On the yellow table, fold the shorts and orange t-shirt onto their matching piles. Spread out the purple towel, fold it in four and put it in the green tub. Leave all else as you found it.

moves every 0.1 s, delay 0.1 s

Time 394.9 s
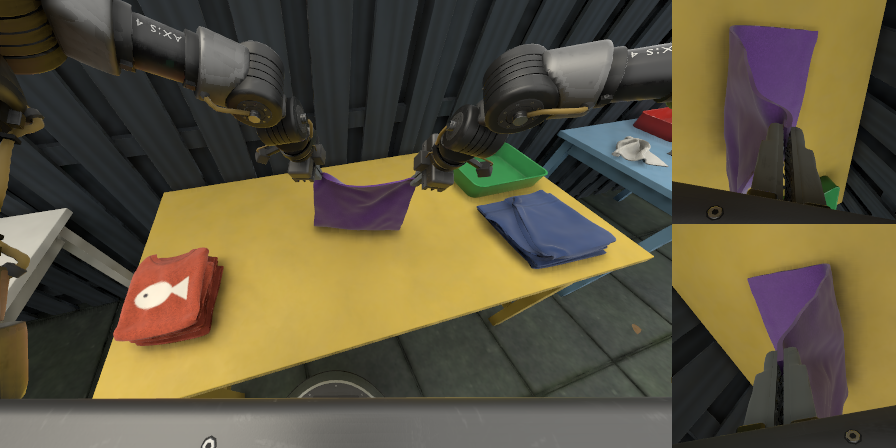C550 R549594368487587548491547412003e609511310 L486594374522587544509453588004e424502317

R491500521 L491500517 B483500493
R491499520501499500500 L491500517501499500500 B484500493
R491499519500499500500e487500507 L490499516501498500500 B484500493
R491500519500498500500 L491500516 B485500493
R492500518 L491500514500498500500 B486500493
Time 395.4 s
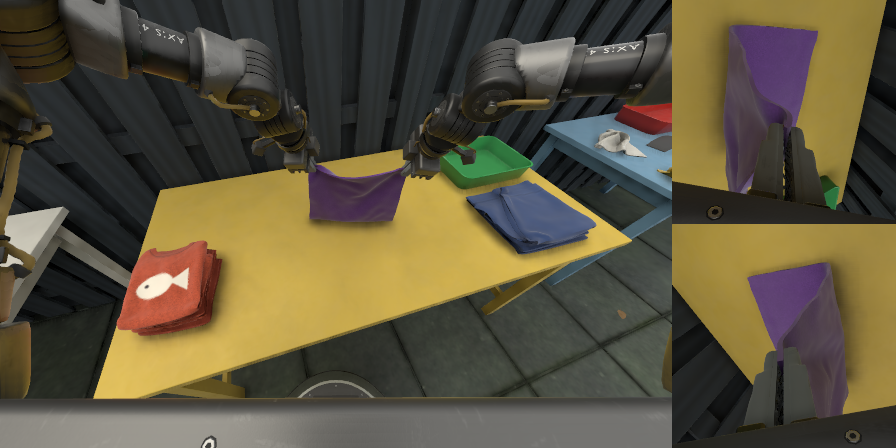C550 R545594378486587547494547412003e603513314 L482594383521587545506453588004e423504318

R492500517501499500500 L492500514 B486500493
R492499517501499500500 L492500514500499500500 B487500494
R492499516 L491499512501499500500 B488500495
R492499514500499501500 L491499511501499500500 B489500495
R492500513500499501500 L492500510500499500500 B489500496
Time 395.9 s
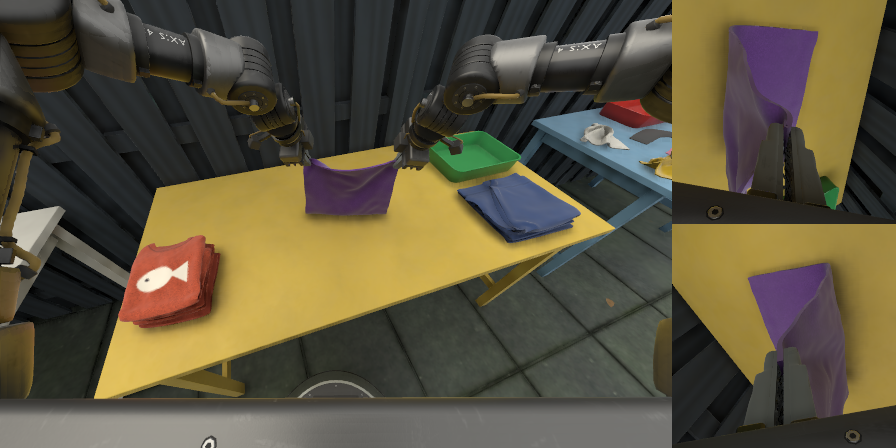C550 R541594387485587547496547412003e597514318 L477594390520587546504453588004e422506320

R493500511501499500500 L494500509500499500500 B491500496
R494500510501499500500 L494500508 B492500496
R495500509 L494500507500499500500 B493500497
R496500508500499500500 L495500506500499500500 B495500498
R496500506 L496499504e503498500 B496500498
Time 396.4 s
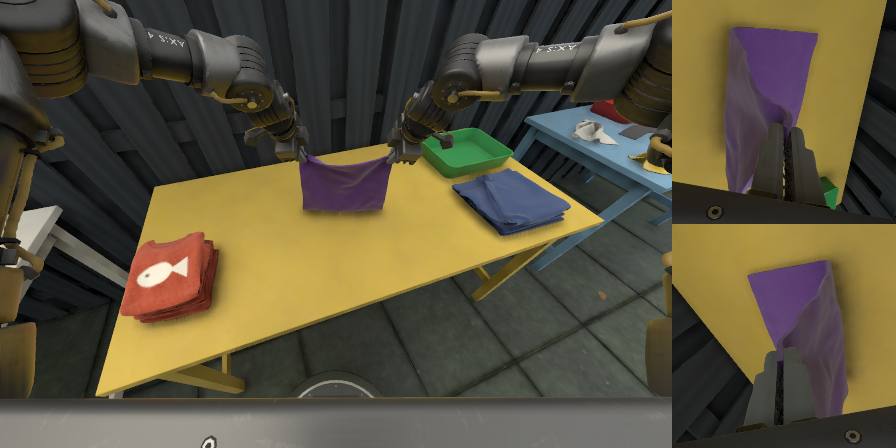C550 R537594392484587547498547412003e593516320 L474594394519587546502453588004e421508320

R496500505 L496500503 B497500499
R497500502 L497499501
R498499501
R498499501 L498500501500499500500
R499500501500499500500
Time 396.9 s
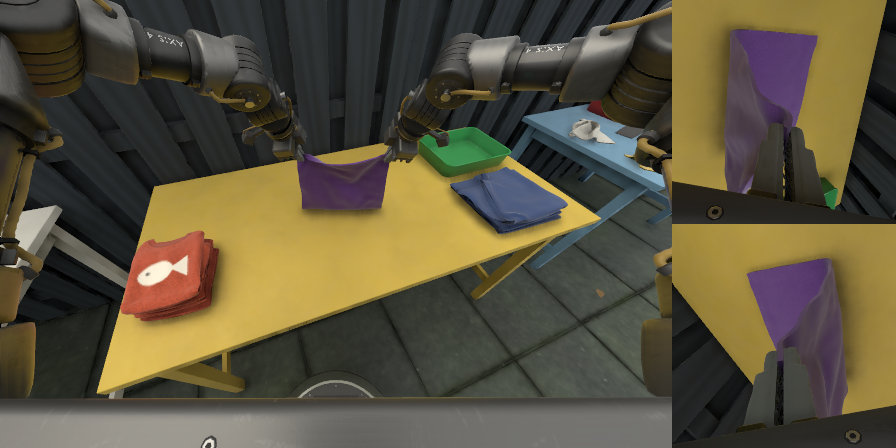C550 R536594394483587547498547412003e590517321 L472594395519587546502453588004e421508320

hold
L500499499
R500499499
hold
hold
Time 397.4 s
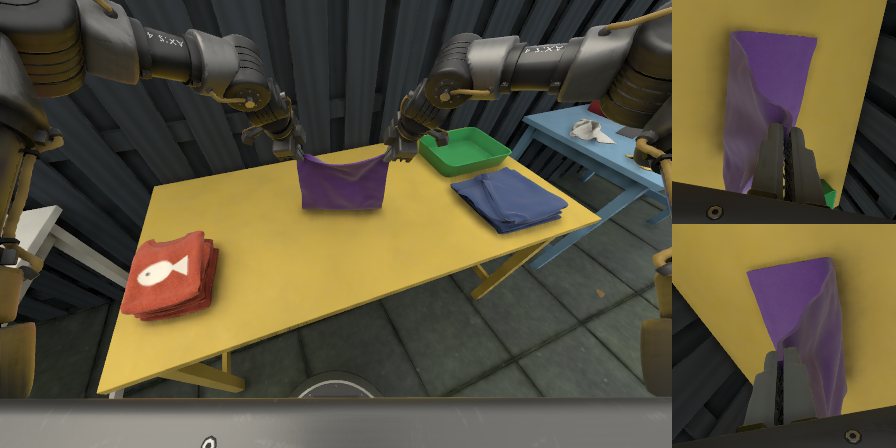C550 R536594394483587546499547412003e590517321 L472594395518587546501453588004e421508320

hold
hold
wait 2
R500502497 L500502497
R500504494 L500504494e494504501
R500507490501500500500 L500507490501500500500e488508502
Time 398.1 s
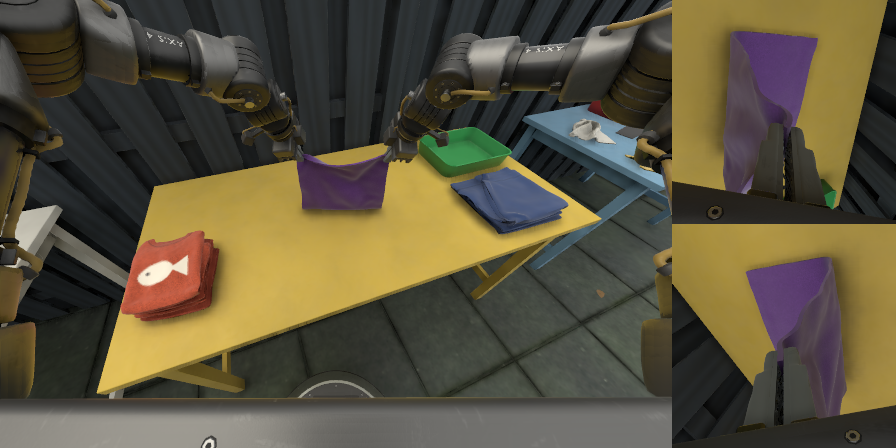C550 R536594394483587546499547412003e591517321 L472594395518587546501453588004e421508320

R500510488 L500510487e485512503
R500513484501500500500 L499513484501500500500e483515504
R500515482502501500500 L499516482501501500500e483516504
R501517479 L499517480502501500500e483516503
R501519478502500500500 L499519478e487513502
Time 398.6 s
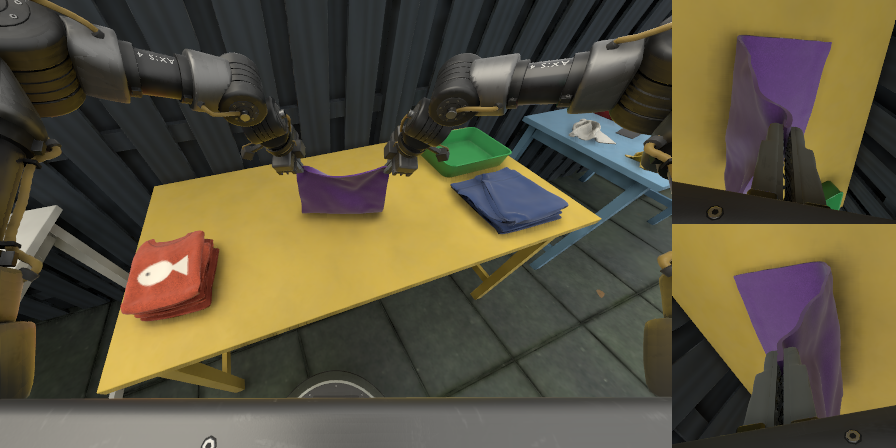C550 R536600387483586548499549413003e594518320 L472600388518586547501452588004e414513321

R501520477 L499519477502500500500e491510502
R501520477502500500500 L499519478502500501500
R500520477 L499520477502500501500
R500520478502500500500 L499521478502500500500
R501520479502500500500 L499520478503500500500
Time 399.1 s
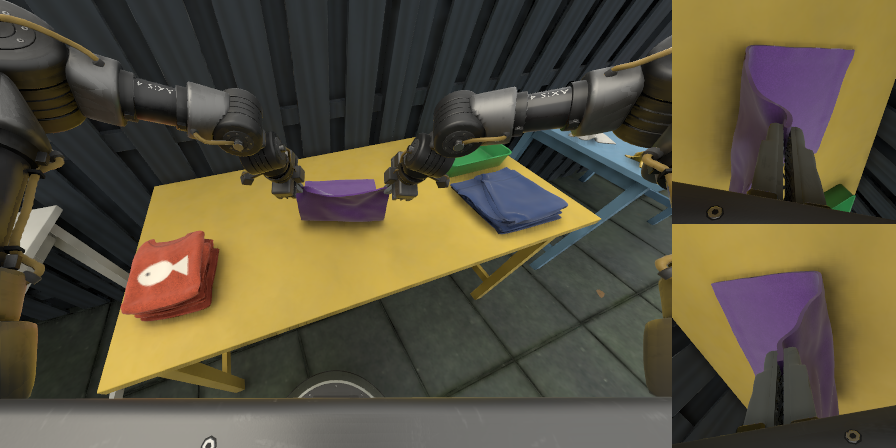C550 R536610376483585550499551414003e598523320 L471610377518585550501449586004e410519322

R501520478502500500500 L499521478
R500521478502500500500 L499521478502500500500
R500521479503500500500e500511503 L499521479502500500500
R500522479503500500500 L499522479503500500500
R500522479 L499522479
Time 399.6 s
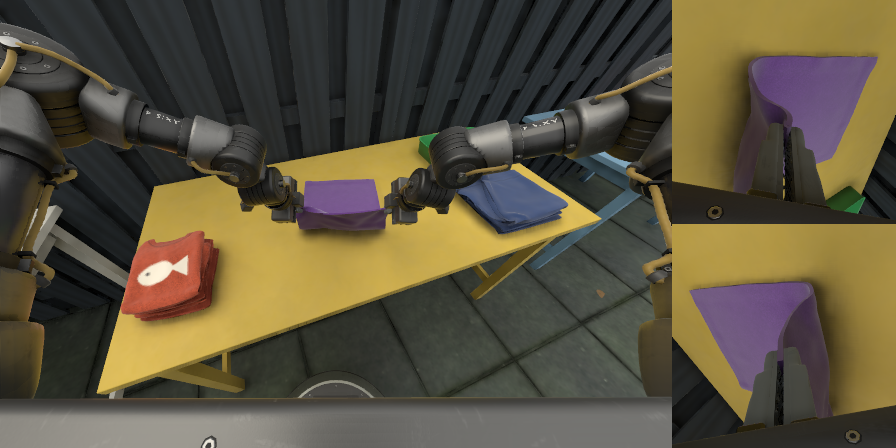C550 R536620365483583554499554416003e600528321 L471620366518583553501446584004e408525324

R501522479502500500500 L499522479502500500500
R501523480503500500500 L499522480503500500500e497526505
R500522480503500500500 L499522480503500500500
R500522479503500500500 L499522480503500500500
R500522479503500500500e499525503 L498522479503500500500
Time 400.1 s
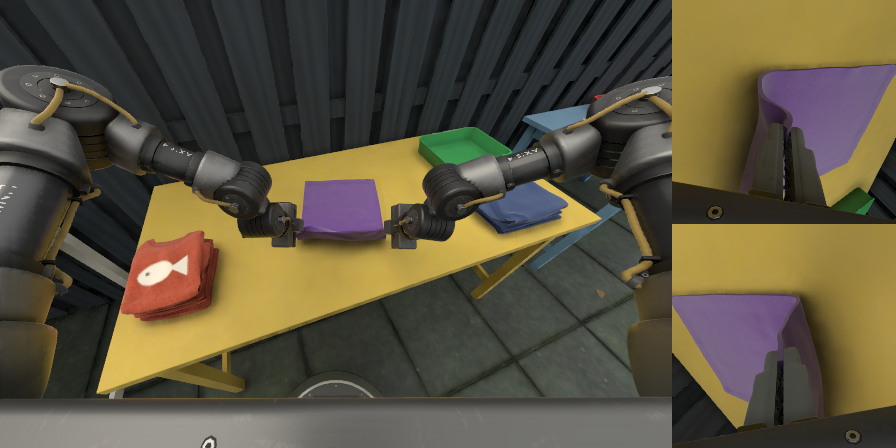C550 R536631355483581557499557418003e599537323 L470631356518581556501443582004e408535326

R501522479503500500500e500531503 L499522479503500500500e502527504
R501521479503500500500e498530503 L500521478503500500500e500533503
R500520479503500500500e494525502 L499520478503500500500
R499518479503500500500e491522503 L499518479503500500500
R499516479503501500500e488522504 L499517480503500500500
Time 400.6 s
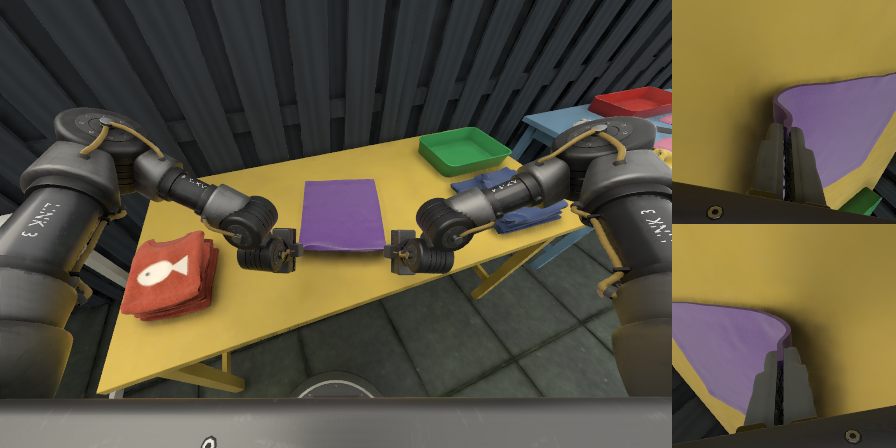C550 R537641345483578560499561421003e598549325 L470641346518578560501439579004e410548328

R500514481503500500500e492524502 L500514482503500500500
R500512484503500500500e494525501 L500512485e512520502
R501510489e494520501 L500509488502500500500e507520500
R500506493e493511501 L500506492e503516500
R499503496e494504501 Le503509500
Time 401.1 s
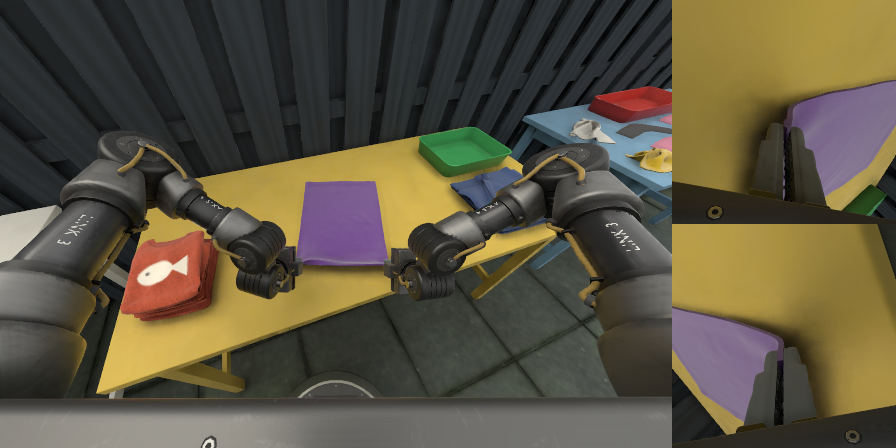C550 R536647337483576563499564423003e595560326 L470647338518576562501436577004e415557329

Re497502501
L500500500
hold
hold
hold
R500500500501500500523 L500500500501500500522
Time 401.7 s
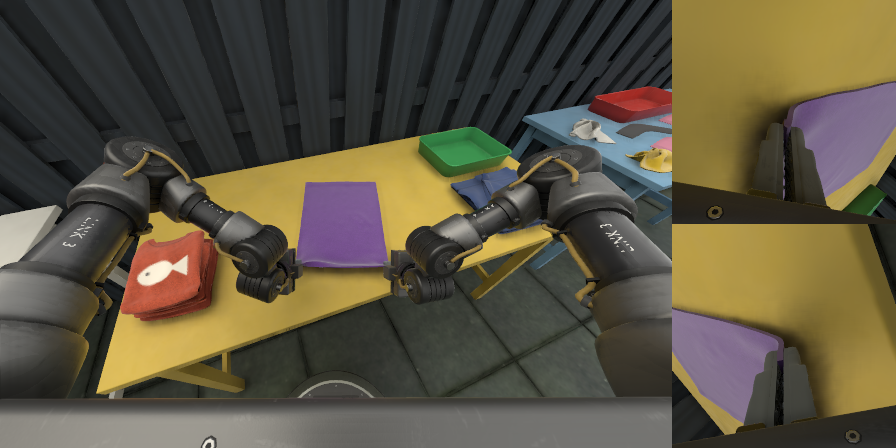C550 R536648336483576563499564423003e593561326 L470648337518576563501436577004e416560329

hold
R501500500500500500500
hold
hold
hold
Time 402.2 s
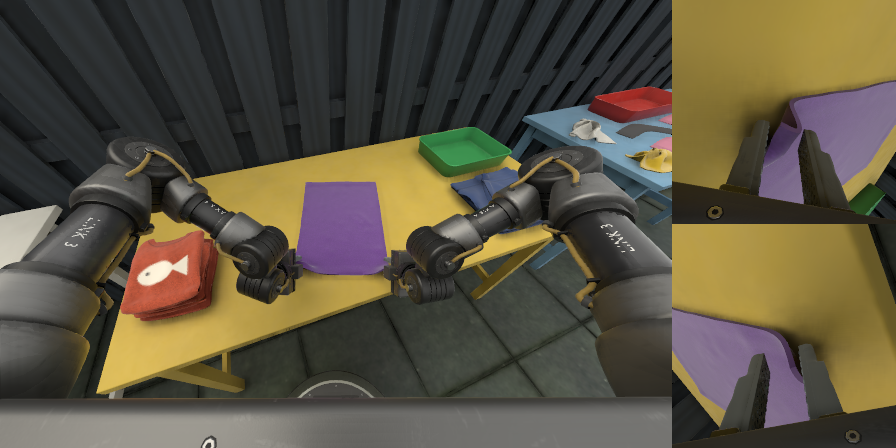C550 R537648337483575563499564423026e594562326 L470648338518575563501435576026e416560329

hold
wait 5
R500498494 L499497494499500500500
R501494488 L498494488
R502488481498500500500 L497488482498501500500
R504483481497500499500e430459514 L495483481497501500500e540469505
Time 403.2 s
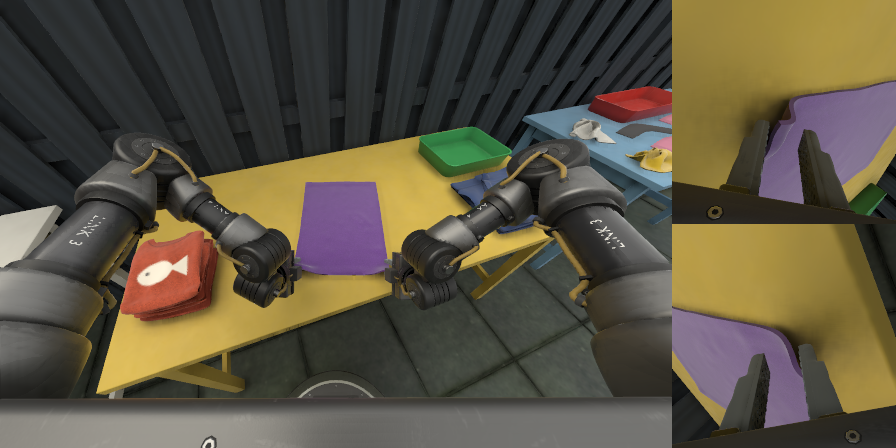C550 R537647333483576563499564423026e589560328 L469646334518576562501436577026e419558330

R505476488496500499500e456453507 L493476486496500501500e525457504
R506471496495501498500e500455498 L492471494494499502500e498456497
R508465503492502498500e543458490 L492465502492498502500e466455493
R509464506489502498500e561464483 L493464507490498502500e451459489
R509463510488501498500e561466479 L493463511489499502500e448463484
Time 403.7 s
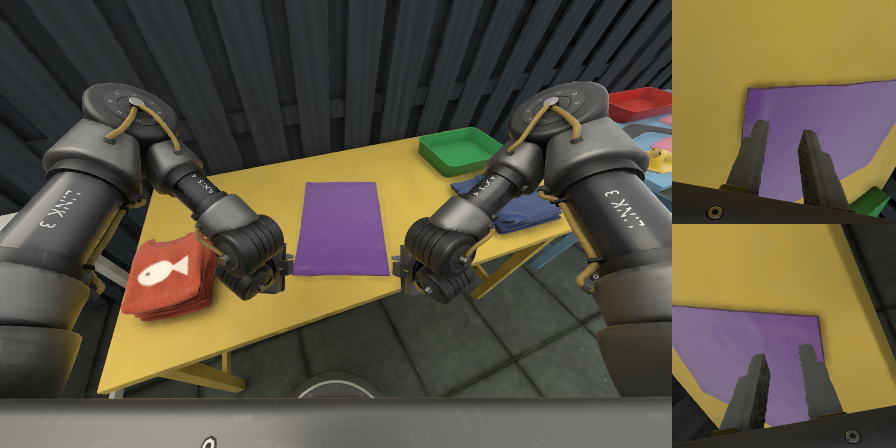C550 R540634330485582556499556417026e579540330 L466634331517582555501444583026e423541330

R508466511489501498500 L494466513489500502500e454469483
R507471514490500499500 L495471515489500502500e464475484
R506474517490501499500 L495475519490499502500e473479486
R506477522490501499500 L496477523490499502500e479483488
R506478526491501498500 L497478527491499502500
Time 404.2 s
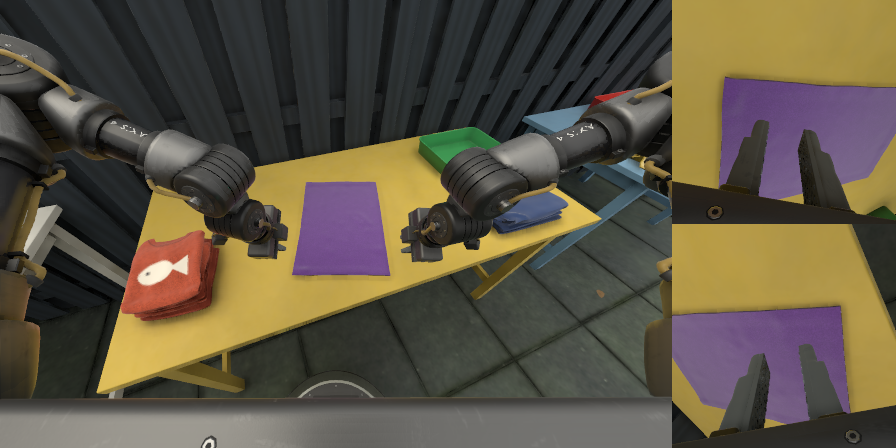C550 R543618337489591540499541409026e602526320 L463618338513591540502460592026e404526323

R505480530491500498500 L496480530491499502500
R504481533491500499500 L496482533491499502500
R503484537491501499500 L496484537492499502500
R503486539492501498500 L498486539492500502500
R502489539493501498500e482494507 L499489539493500502500
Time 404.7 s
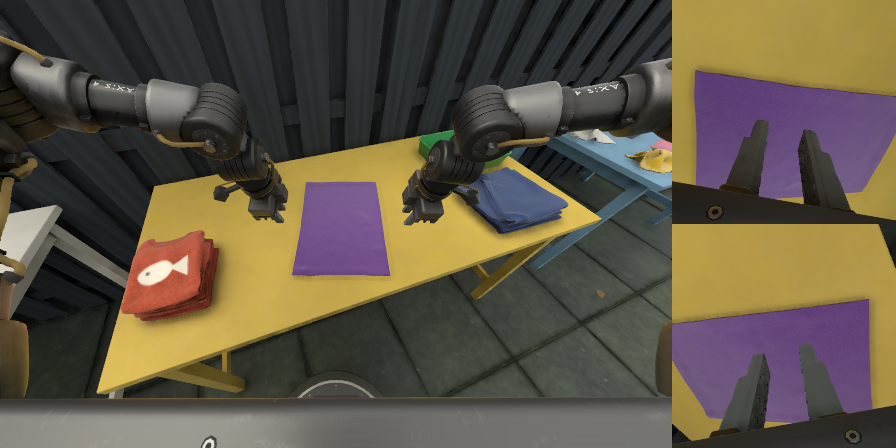C550 R545609353491596526499526403026e606520316 L462609354509596526502474597026e400521320

R501492536494500499500e482495507 L499492536494500501500
R501495530496500499500 L499495529496499501500
R501497522497500499500 L499497521497499501500
R500499511 L500499511
hold
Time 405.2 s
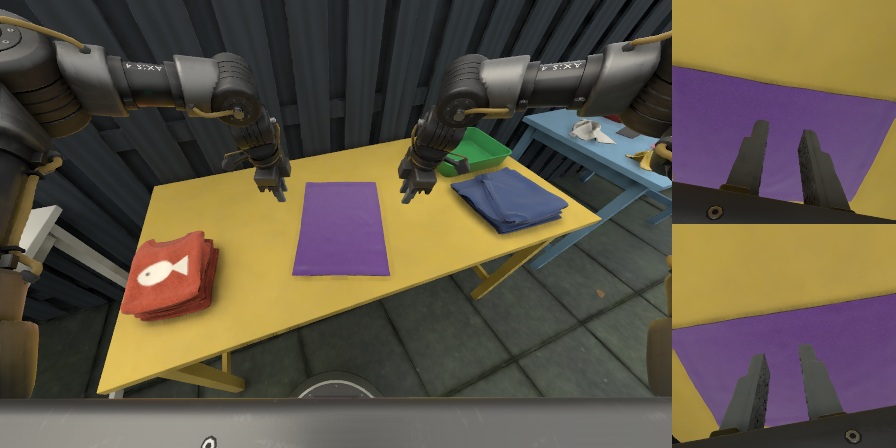C550 R546606367493598517499517402026e597519319 L461607368507598517502483599026e408521322

R500500500 L500500500
hold
hold
B503500500
B513500500
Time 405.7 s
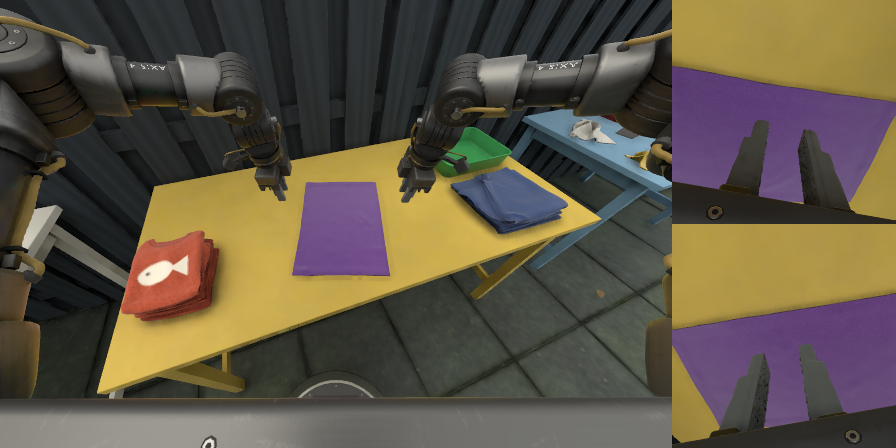C550 R546606368493598517499517402026e597519320 L461607369507598517501483599026e409521323

B527500500
B540500500
B549500501
B556500501
B560500500
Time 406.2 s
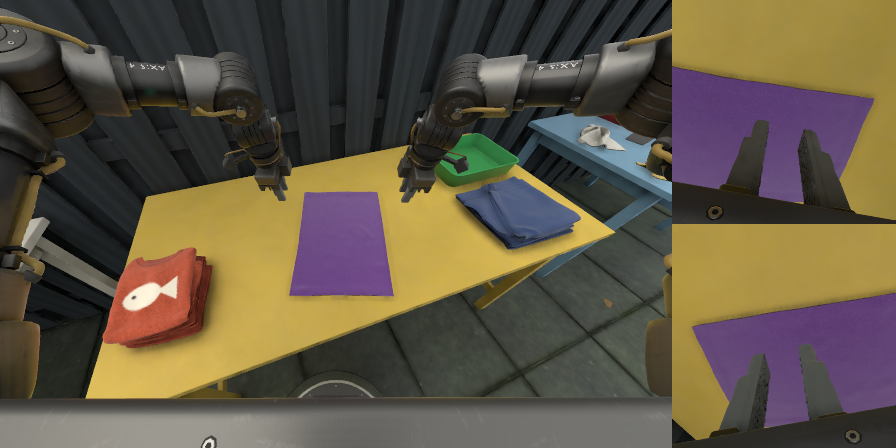C550 R546607368493598518499518402026e597519317 L461607369507598517501483598026e409521320

R500499499 B559500500
B553500500
B544500500
B533500500
B520500500
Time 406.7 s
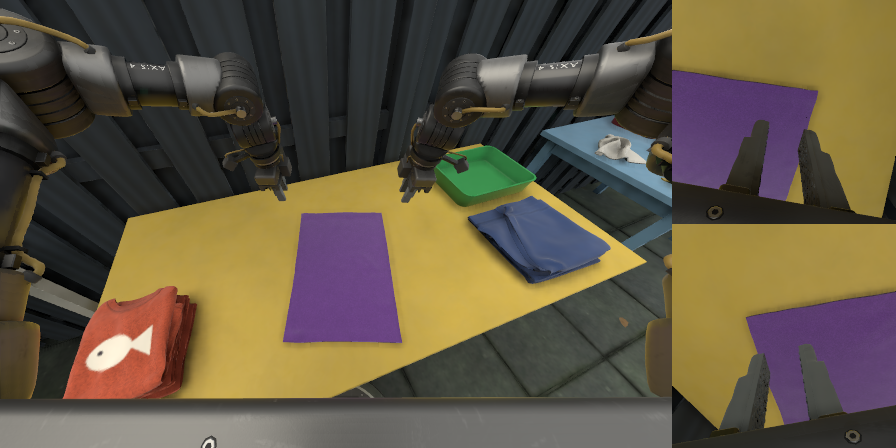C550 R546607367493598517499517401026e597519317 L461607369507598517501483599026e409521320

hold
hold
hold
hold
hold
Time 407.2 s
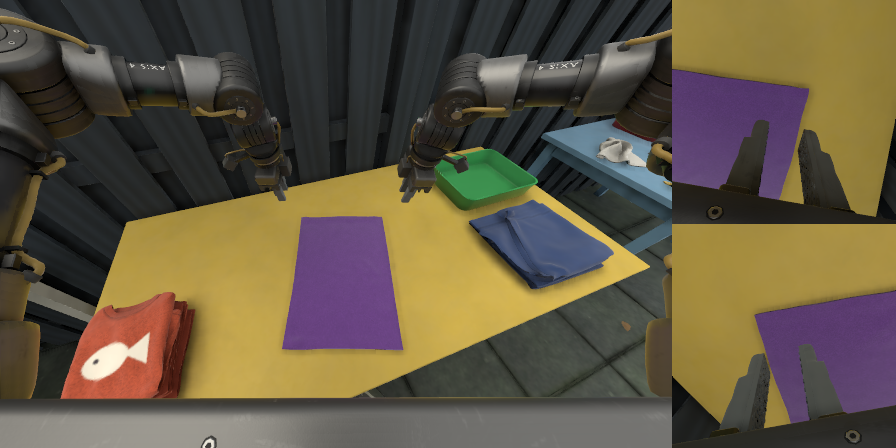C549 R546606368493598518499518402026e597519321 L461606369507598517501483598026e409521324

hold
hold
hold
R498503504499500500510 L502503503499500500510
R496508510498500499500 L504508509498500501500
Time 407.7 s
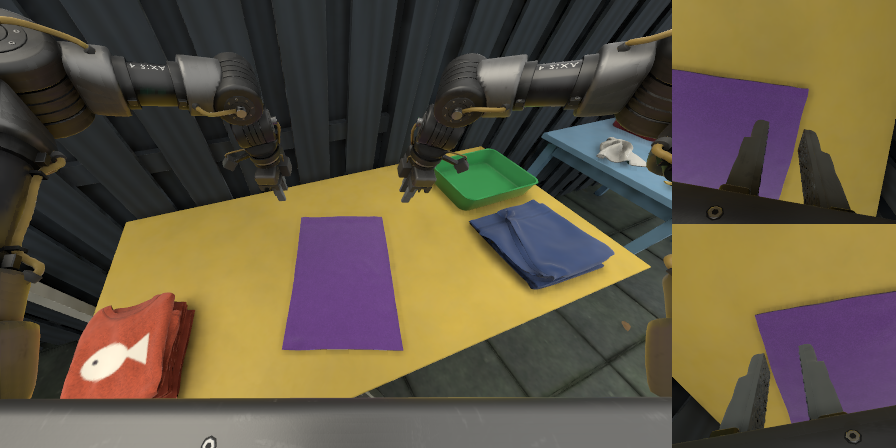C549 R546606368493598518499518402026e597519320 L461607369507598517501483599026e409521323

R494515517497500498500 L506515516497500502500
R493519522496501498500 L508519520496500502500
R492523523495501498500 L509522521496500502500
R492524522496500498500 L509524520496500502500
R493525519496500498500 L509525518496500502500
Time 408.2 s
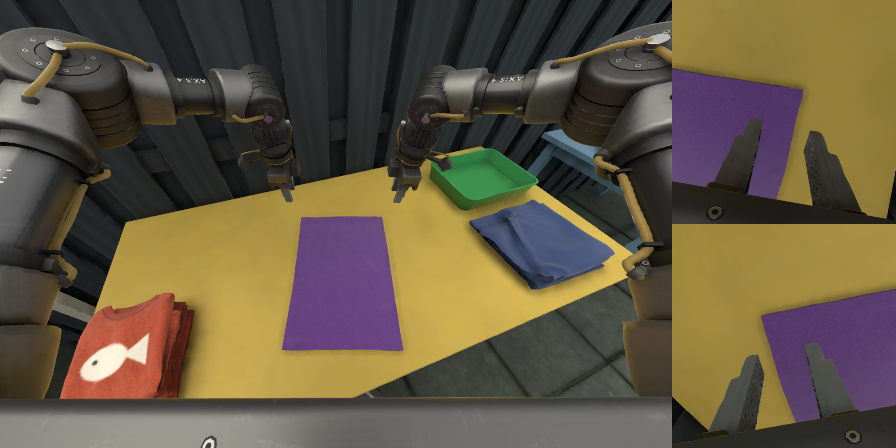C550 R543615377496599511499511401036e586525325 L465615377504599511502489599036e419526327

R494526518497500499500 L508526516497499502500
R494527515497501499500 L507527513497500501500
R494529513497500499500 L506528510497500501500
R494529511497500498500 L506529509497500501500
R493530509497500498500 L506531508497500502500
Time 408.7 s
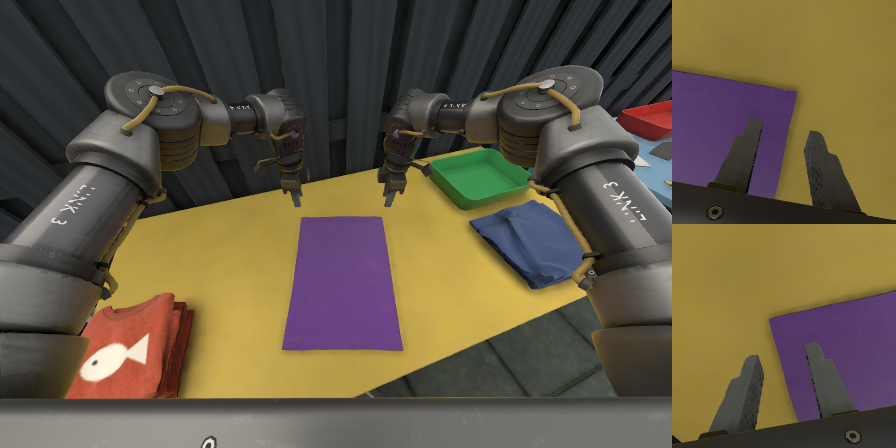C550 R540628384498600504499504400036e571536330 L468628384502600504502496600036e434538330

R493531507 L505532506
R494530505498500500500 L504530505498500501500
R495525503 L503524503
R496517502499500499500 L503517502
R498509501 L501509501
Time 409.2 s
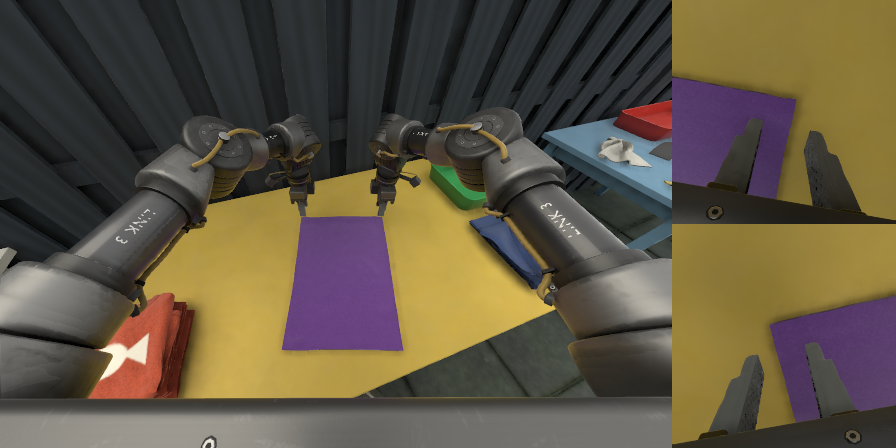C550 R536642387499600500499500400036e559550331 L470642387500600500502500600036e448552330

L500504500
hold
hold
hold
hold
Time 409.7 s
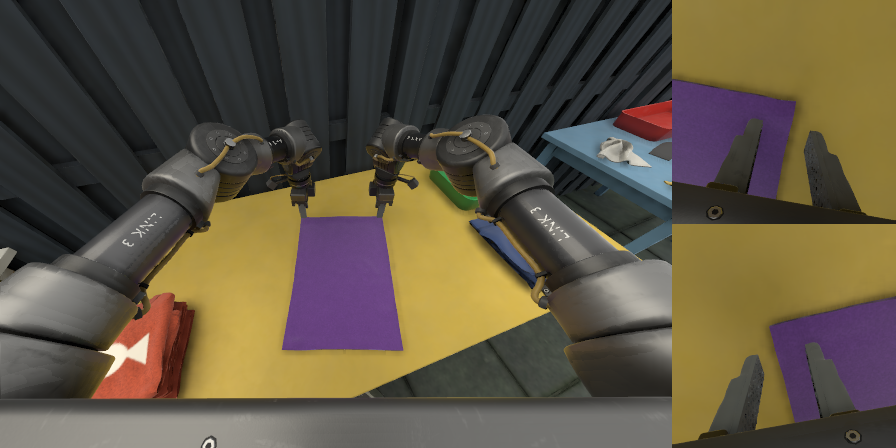C550 R536644387500600500499500400036e556552331 L470644387500600501502499600036e450554330

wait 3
R500501499 L500501500
R500504499 L500503500
R501506499 L501505500
R501507499 L501506499
R501506499 L501507499
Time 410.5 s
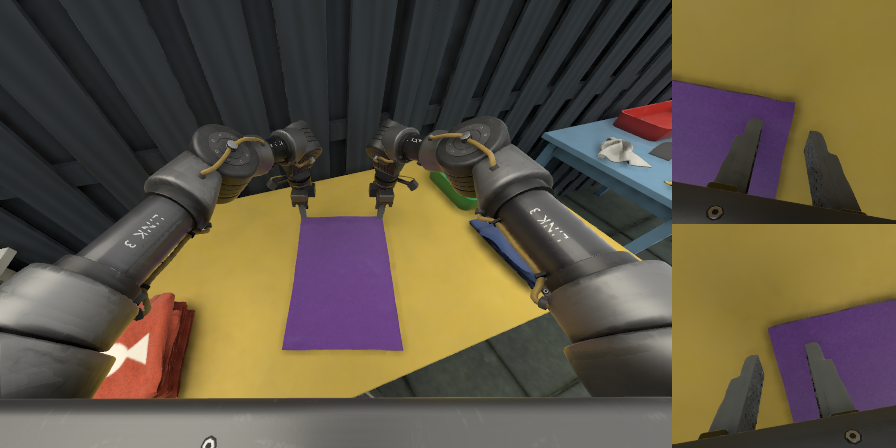C550 R536645387500600500499500400036e556553331 L471645387500600501502499600036e450555330

R500506499 L500507499
R500506500 L500506499
R500506500 L500505499
R500506499 L501506500
R500506499 L500506500
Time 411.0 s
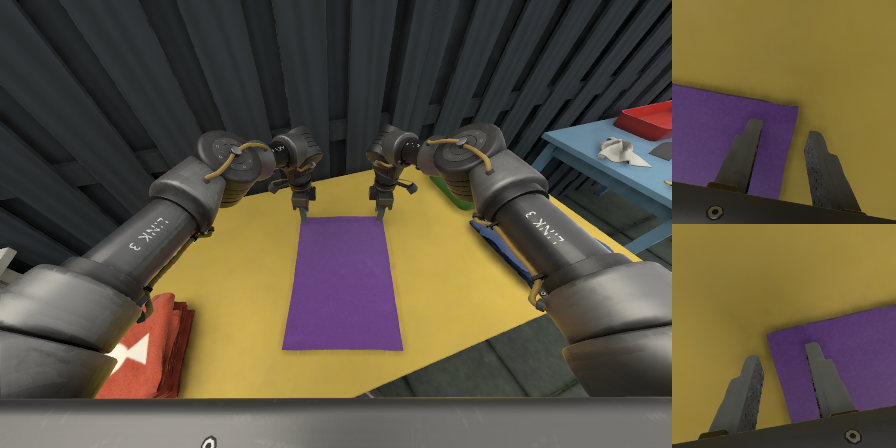C550 R537648387500600500499500400036e556555331 L471648387500600501502499600036e451557329

R501506499 L500506500
R501506500 L500506500
R500506500 L500507500
R499506500 L500506500
R500506500 L500506500
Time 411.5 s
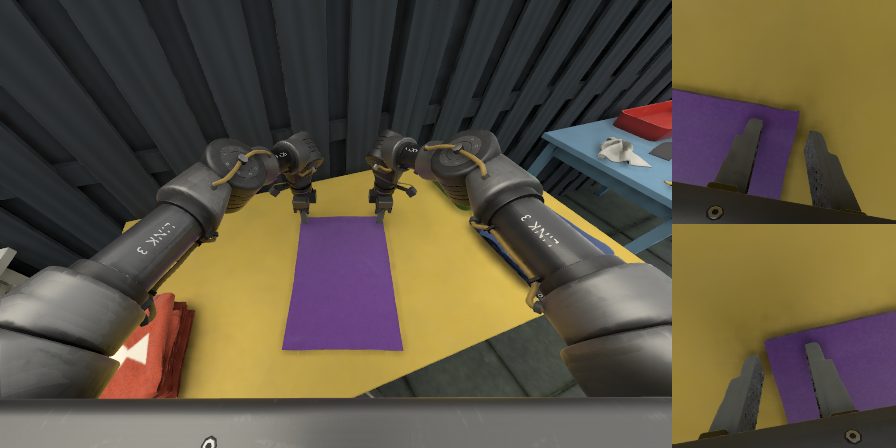C550 R537651387500600500499500400036e555558331 L471651387500600501502499600036e452560329

R500507500 L500506500
R500507500 L500507500
R500506500 L500506500e503505500
R500500500 L500499500e500500500
Le498498500
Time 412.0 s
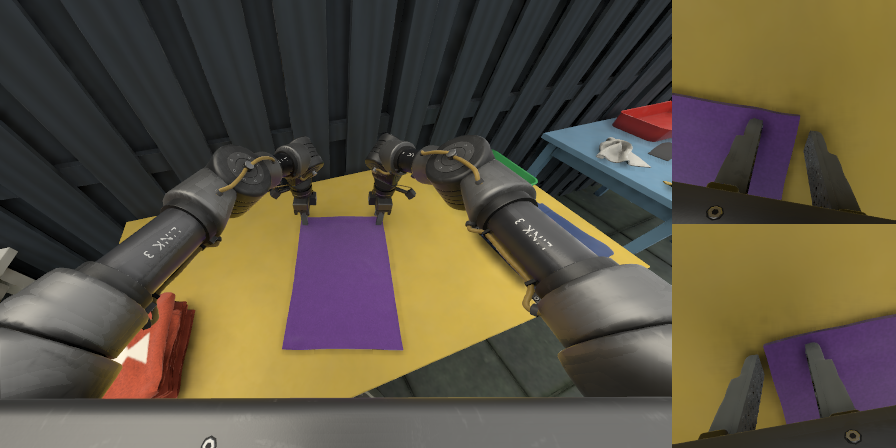C549 R537653387500600500499500400035e554560331 L471653387500600501502499600036e454563329

hold
hold
hold
hold
hold
R500501500 L500501500
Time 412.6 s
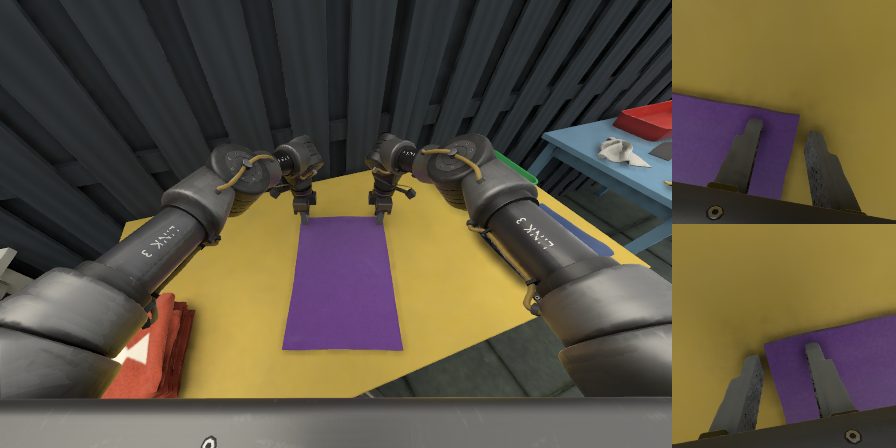C550 R537653387500600500499500400036e554559331 L471653387500600501502499600036e453562329

R500502500 L500502500
hold
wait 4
R500502500500500500464 L500502500499500500464
hold
hold
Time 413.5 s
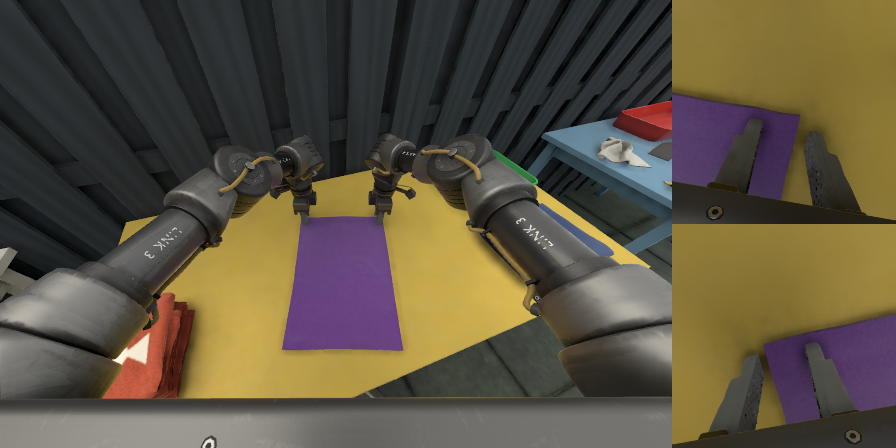C549 R537653387500600500498500400035e554560331 L471653387500600500502500600036e454563329

hold
hold
R500502501
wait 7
R501503501 L499503501
hold
hold
R500498501 L499498501
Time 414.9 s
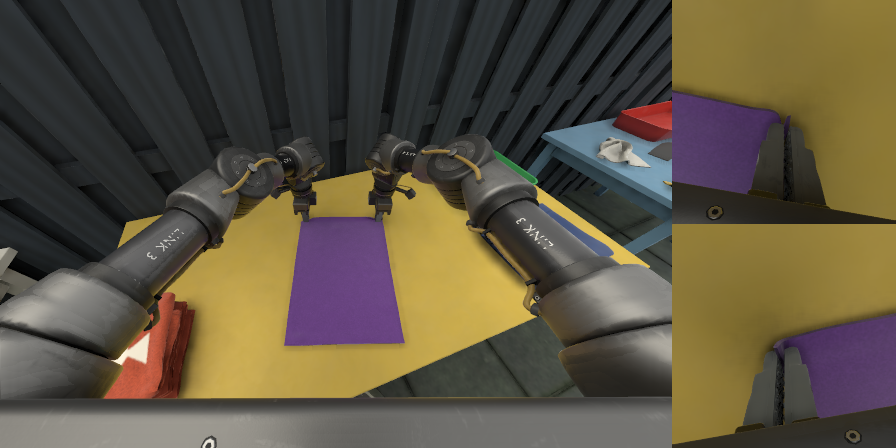C549 R537653387500600500499500400004e554560331 L471653387500600500502500600004e455564329

R500493500 L499493500501499501500
R501485498501500500500e514489503 L499485498
R501478496 L500478496
R501473494502500500500 L500473494502500500500
R500472492 L501472492
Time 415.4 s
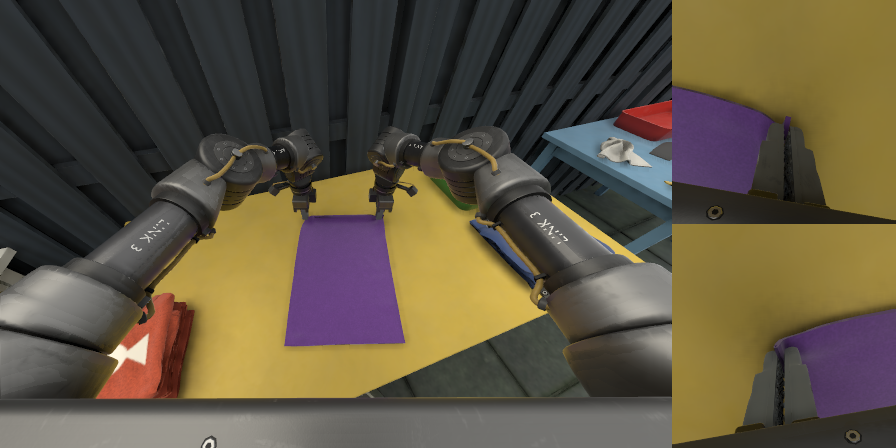C550 R537648386500600501499501400004e559555331 L471648386500600501501499600003e450557329

R500472491502500501500 L499471491502500499500
R500472490502500502500 L500472490502500498500
R501473488503500502500 L500472488503500498500
R500473486504500502500 L501473486504501498500
R500475485504500502500 L500475484504501498500
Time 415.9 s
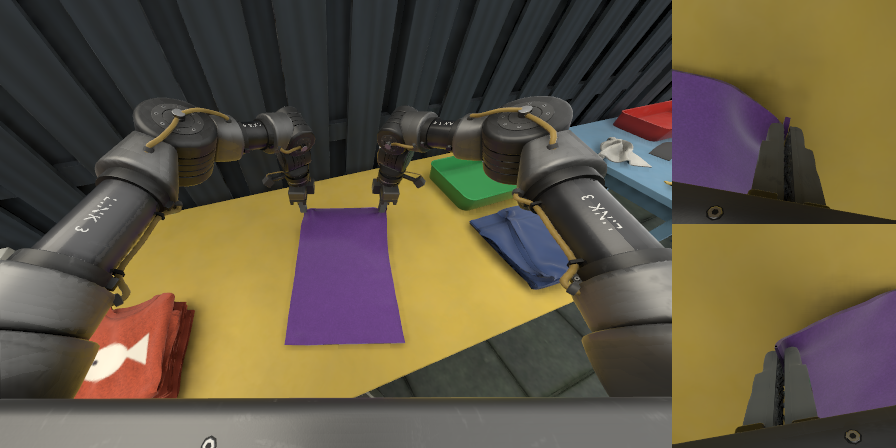C550 R537635382498600505499505400004e572544331 L471635381501600505501495600003e436545331

R500477484504500502500e526477493 L500477483505500498500
R500479483505500502500e525477492 L500479481505500498500
R500481481506500502500 L500480480505500498500
R500483479506500502500 L500483478505501498500
R500485480506499501500 L500485479506500498500e478487494
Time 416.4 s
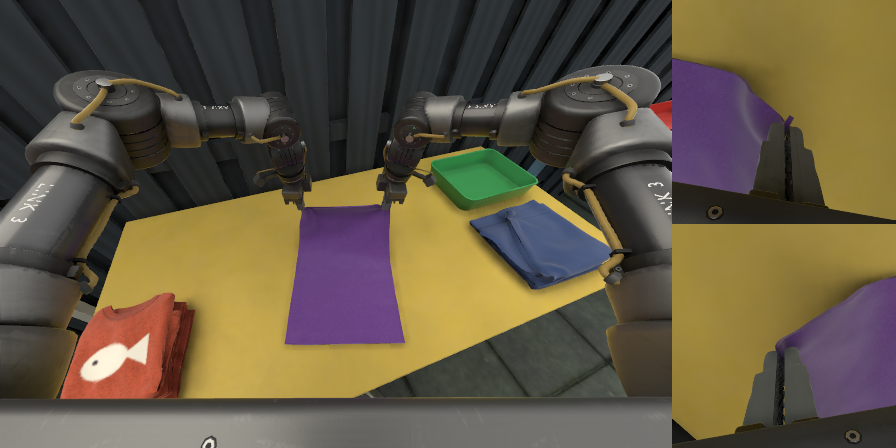C550 R537624374495599514498514401004e585534328 L471624373504599514501486599002e421536329

R500489483504499501500 L500489482505500498500
R500492488503500501500 L500492487503500499500
R500496493 L500497493
R500499498501500500500 L500499498501500500500
L500500500
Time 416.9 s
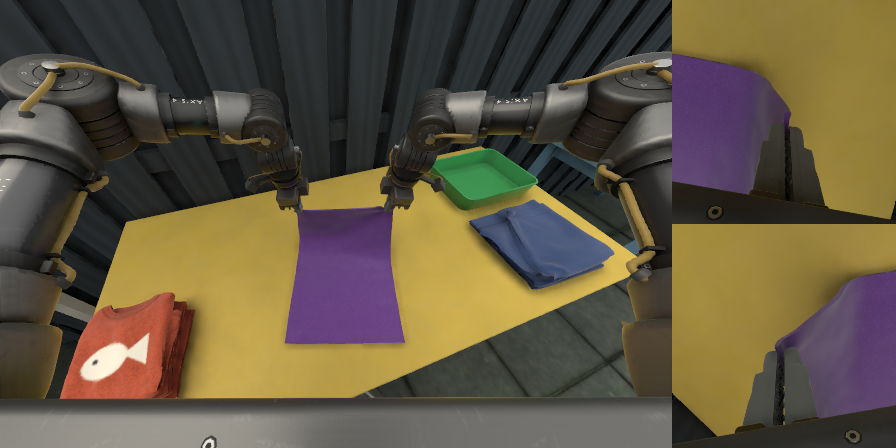C550 R537618367493598521498521402004e592531325 L471618365507598521501479598002e414532327

R500500500
hold
hold
hold
B497500500
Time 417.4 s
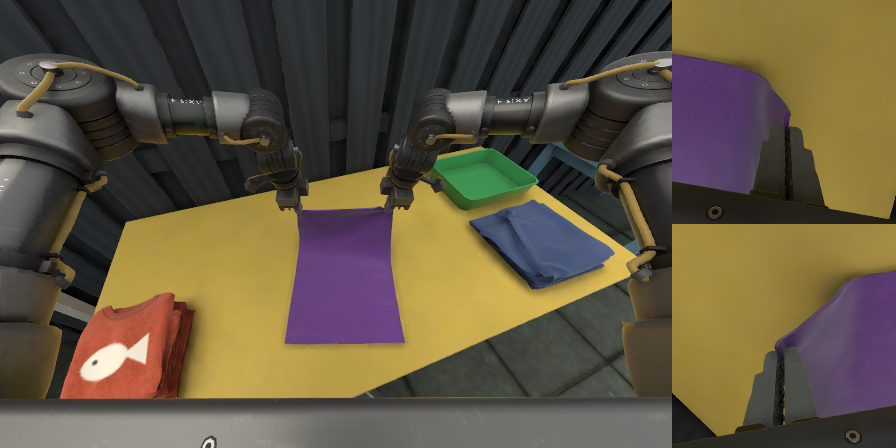C550 R537618366493598521498521402004e592531325 L471618365507597521501479598002e414532327

B488500500
B474500500
B460500500
B449500500
B442500500
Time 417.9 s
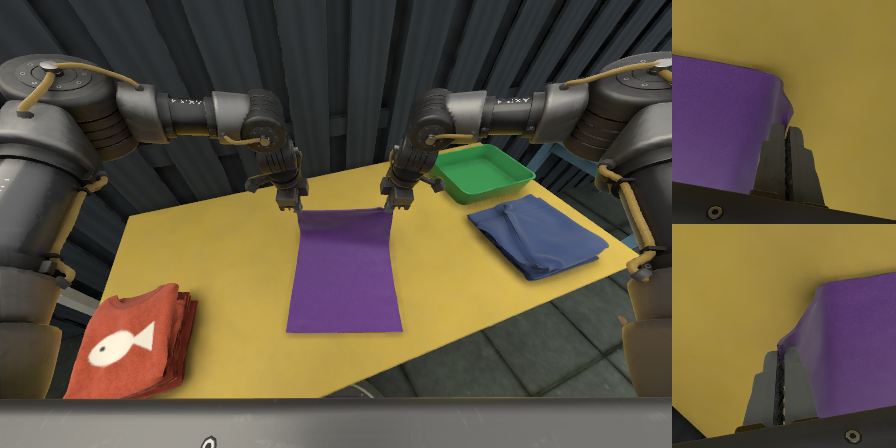C550 R537619365493598520498520402004e592531323 L471619364507598520501480598002e414532325

B441500500
B442500500
B449500500
B459500500
B474500500
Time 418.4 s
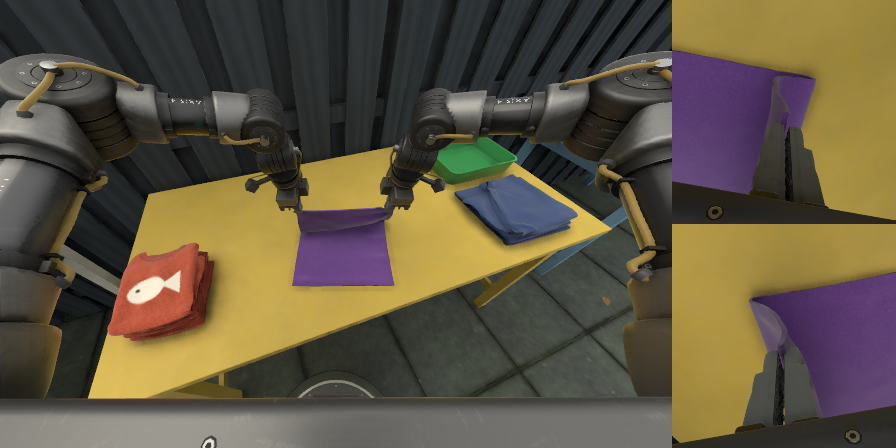C549 R537618366493598521499521402004e592531325 L471618365507597521501478598002e414532328

B488500500
hold
hold
hold
hold
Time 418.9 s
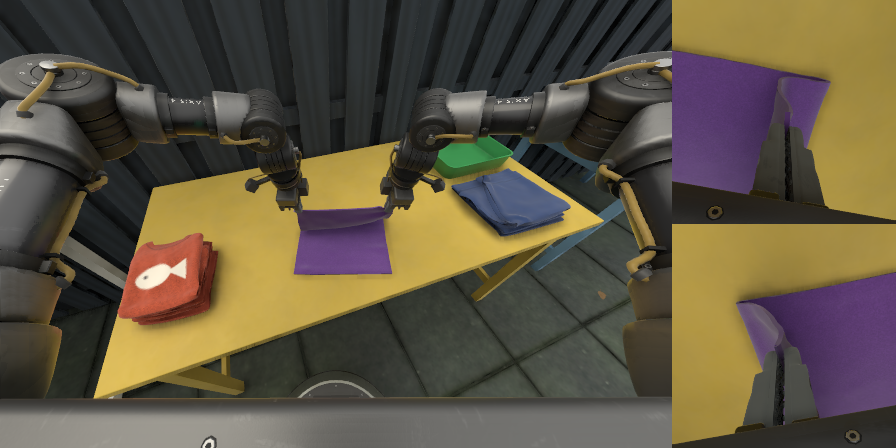C550 R537619366493598521498521402004e592531324 L471619365507598521501479598002e414532326

hold
hold
hold
hold
hold
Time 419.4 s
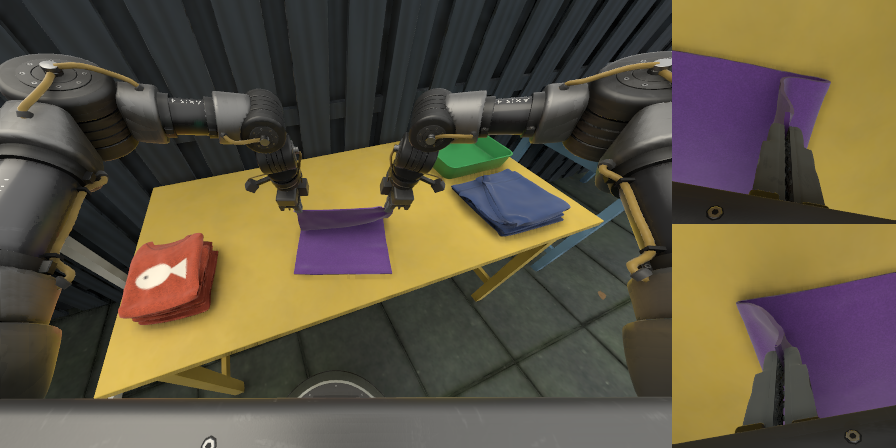C550 R537618366493598521499521402004e592531325 L471618365507597521501479598002e414532327

hold
R500502496503500500500 L500502496502500500500
R500506494505500500500 L500506493504500500500
R500511489507500500500 L499511487507500499500
R500513486509500501500 L499513483510501499500
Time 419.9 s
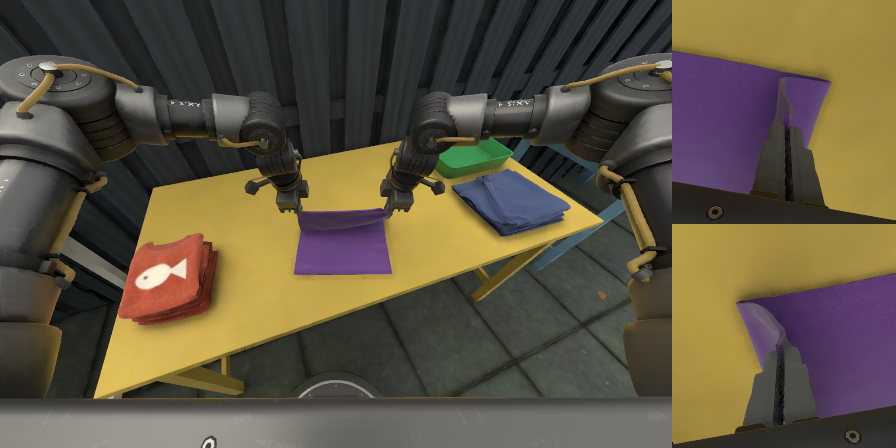C550 R536619365493597524499524403004e593531325 L471619364507597523501476597002e413532327

R499515483511500501500 L499515480511501499500
R499516483512500501500 L500516480511501499500
R500518483511500500500 L500518480510500499500
R501519483510500500500 L499519481510500499500
R500518483510499500500 L500519481509500499500
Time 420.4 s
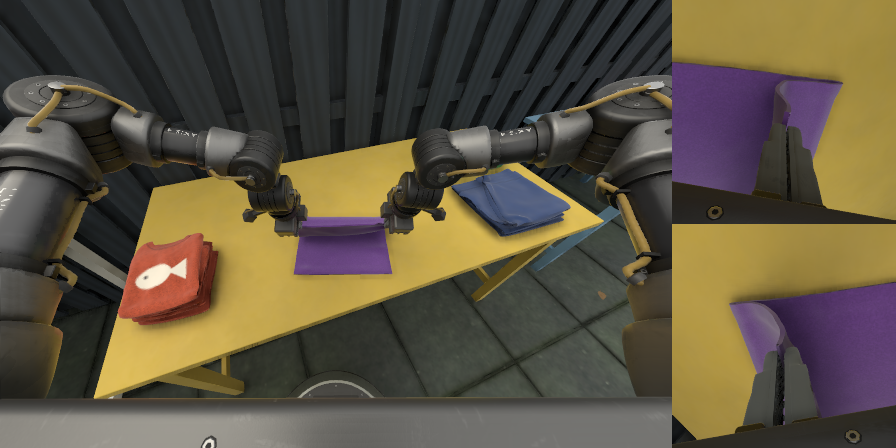C550 R536627358492591540498540408004e596537325 L471627355509591540501460592000e410538327

R500515486508499500500 L500515484507500500500
L500508491504500500500
L500502498
hold
L500500500
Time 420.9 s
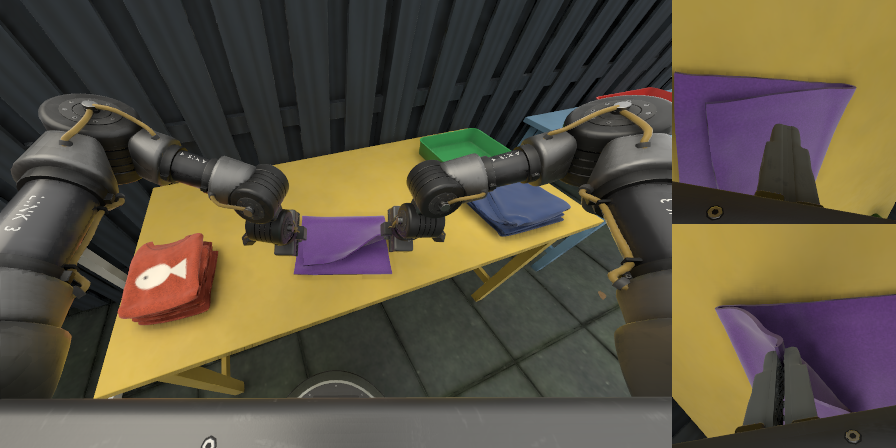C550 R536633353492587549499549413004e595542326 L471633349509587549501451587000e412543329

L500500499500500500540
L501499498501501500500
R500500499501500500500 L503499498502503500500
R500500498 L507499497504505501500
L510499495506508501500
